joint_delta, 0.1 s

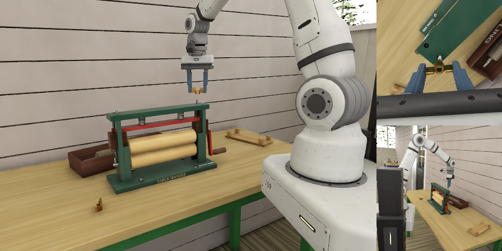R joints 65 16 105 0 58 -134, 263 -442 288, 1 -1 -100, 93 -36 1, 44. Torso joints 511. Base. Camera 449 494 390, -15 -96 -24, -99 16 -2

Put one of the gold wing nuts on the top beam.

R498509509500482497490 B500500500
